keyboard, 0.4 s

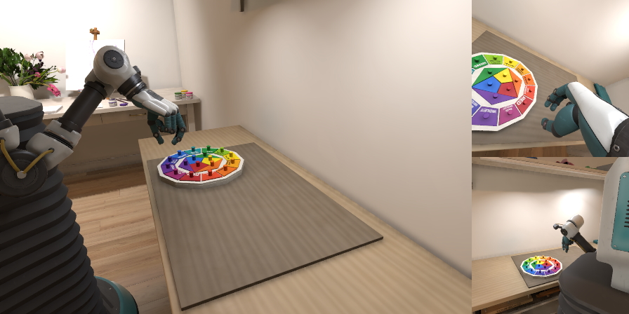R -191 239 694, 0 100 0, 100 0 1, 22, tips 15 28 124, 24 65 125, 6 65 125, -10 40 66, -21 39 59. Base. Camera 407, -1 39 92, 100 3 0

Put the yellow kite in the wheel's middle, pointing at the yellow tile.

> a3 f7 s5 q2
